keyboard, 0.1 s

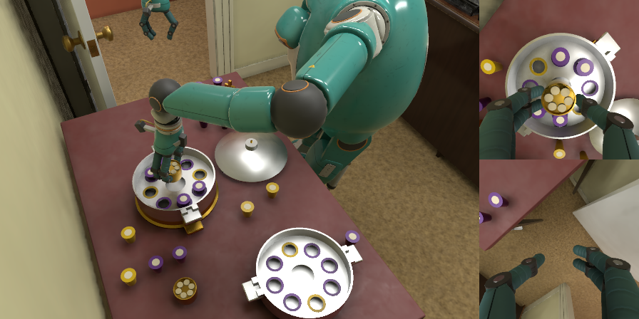R -267 739 1200, 0 100 -2, -98 0 18, 42, tips 0 -31 145, 12 29 147, -12 29 147. L -172 766 643, -9 100 3, 38 1 93, 45, tips 0 32 146, 12 -30 147, -12 -30 146. Base. Camera 1680, 0 75 66, 100 0 0

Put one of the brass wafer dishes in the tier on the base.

L> d1 f2 x15
